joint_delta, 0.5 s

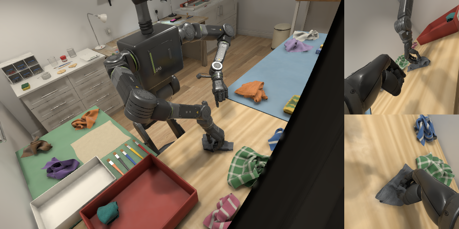R joints 89 20 -126 101 60 -44 62, 397 -41 827, -24 -18 -95, 77 56 -30, 9, tips 16 38 122, 21 59 124, 4 64 124, -12 61 122, -28 63 109. L joints 24 73 -71 136 -26 -22 78, 308 129 919, 35 -36 -87, -61 61 -50, 0, tips 21 -44 80, 18 -48 125, 6 -44 74, -10 -40 66, -22 -38 60. Torso joints 358. Base. Camera 843 -561 1619, -63 44 -64, 68 72 -17

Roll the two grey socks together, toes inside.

R509497498499539492477491t500507499i500493499m500493499r500493500l501494500 Lt500500500i500500500m500500500r500500500l500500500 B500500500
